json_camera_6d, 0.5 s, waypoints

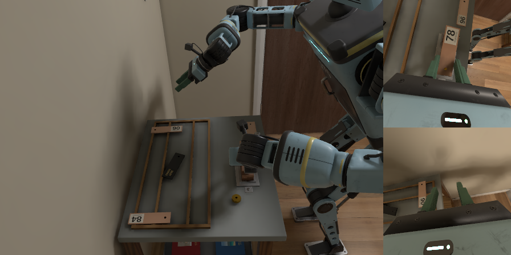R -49 -168 1223, -72 54 45, 3 -62 79, 46. L 170 100 945, 11 21 97, 99 -3 -11, 35. Base. Camera 754, -9 -78 -62
{"right": {"position": [-0.049, -0.168, 1.223], "rotation": [-0.698, -0.577, -0.424, 0.031, -0.617, 0.787], "gripper": 0.046}, "left": {"position": [0.170, 0.100, 0.945], "rotation": [-0.007, -0.978, 0.209, 0.994, -0.030, -0.105], "gripper": 0.035}, "base": [0.000, 0.000, 0.000]}

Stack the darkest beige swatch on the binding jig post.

{"right": {"position": [-0.049, -0.168, 1.223], "rotation": [-0.698, -0.576, -0.424, 0.031, -0.617, 0.787], "gripper": 0.046}, "left": {"position": [0.171, 0.110, 0.955], "rotation": [0.007, -0.947, 0.320, 0.993, -0.031, -0.113], "gripper": 0.025}, "base": [0.000, 0.000, 0.000]}
